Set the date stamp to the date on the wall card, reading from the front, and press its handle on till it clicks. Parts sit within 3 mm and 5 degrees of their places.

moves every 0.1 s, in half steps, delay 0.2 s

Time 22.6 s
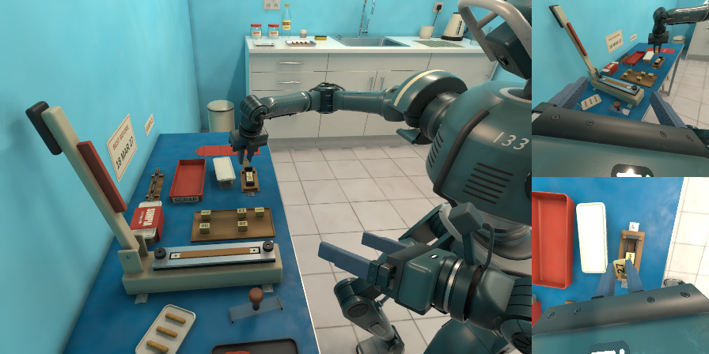C533 R484627466487594532592500538019e551583493 L530581330431524568571540558110e621613263

R505536519501516498500
R503522504
R500508500
hold
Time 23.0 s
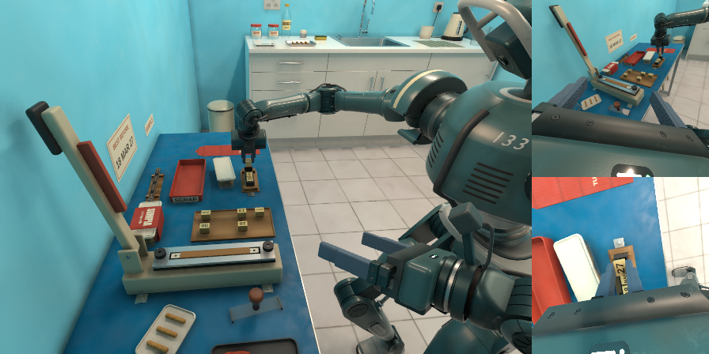C533 R486634475496594534599500512019e553584495 L530581330431524568571540558110e621613263

hold
R500510500
R500522500
R500526500
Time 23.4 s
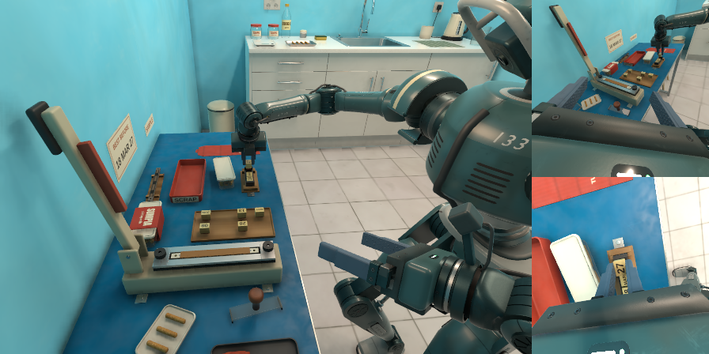C533 R486635476496594534599500512019e553584495 L530581330431524568571540558110e621613263

R500522500
R500518500
R500514500
R500514500
